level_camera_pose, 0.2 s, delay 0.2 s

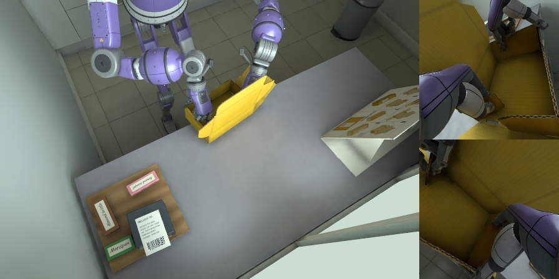R -22 874 506, -30 95 5, 55 22 -81, 72, tips 15 -11 123, 15 107 123, 6 43 74, -10 40 66. L 153 895 570, -8 99 -10, 33 12 94, 0, tips 13 -45 122, 16 -56 125, 6 -46 61, -10 -43 55. Base. Camera 935, 2 91 42, 100 -3 0
R495718377470595505555522419072t500500500i500500500m500500500r500500500 L538724392492599490533512594000t500500500i500500500m500500500r500500500 B500500500

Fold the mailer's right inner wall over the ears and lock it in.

R494721376469595506554522419069t500500499i497497501r500500501 L538730394490599494533509594000t506472485i507533482m500501502
